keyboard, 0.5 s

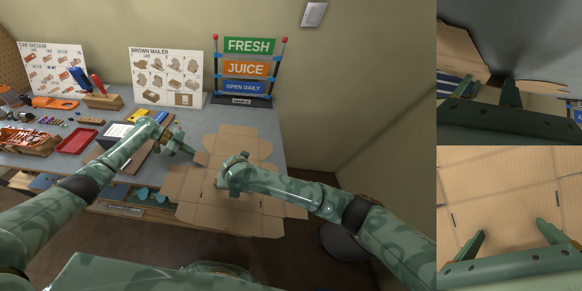R 58 540 245, 4 97 25, 99 0 -14, 110. L -105 527 399, 78 61 -12, 15 0 99, 0. Base. Head 8 50. Camera 1336, 0 77 64, 100 0 0

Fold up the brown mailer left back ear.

L> d52 r30 s19
